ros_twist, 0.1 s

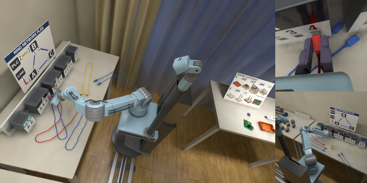R 707 104 67, 81 0 -59, -1 -100 -1, 15. Base. Camera 195 689 1105, -8 -63 -77, -96 -15 22

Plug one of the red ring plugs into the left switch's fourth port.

twist: {linear: {x: 0.053, y: 0.000, z: 0.001}, angular: {x: -0.02, y: 0.05, z: 0.02}}
gripper: {position: 0.000}
cmd_vel: {linear: {x: 0.000, y: 0.000}, angular: {z: 0.00}}
